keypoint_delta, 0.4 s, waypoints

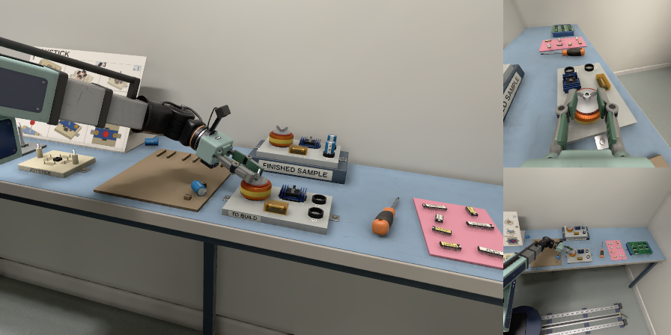R 20 318 749, 82 33 -46, -48 -2 -88, 33. Base. Camera 388, 2 38 93, 100 -6 0

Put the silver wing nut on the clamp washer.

R500501500505500509495500491
